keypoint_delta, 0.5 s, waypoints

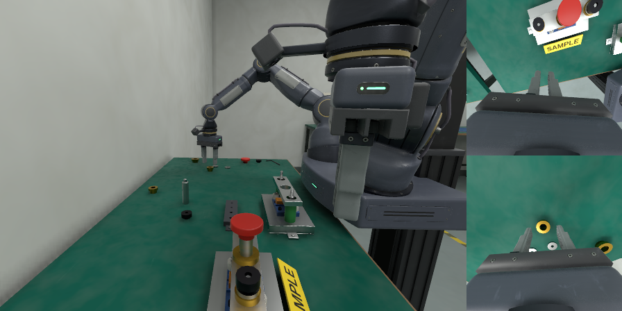R -105 267 990, 0 100 0, -85 0 52, 50. L 115 96 208, 0 100 0, 37 0 93, 15. Base. Camera 314, 0 23 97, 100 -1 0

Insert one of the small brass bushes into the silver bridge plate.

R502522498499499500499499500 L500500500 B500500500
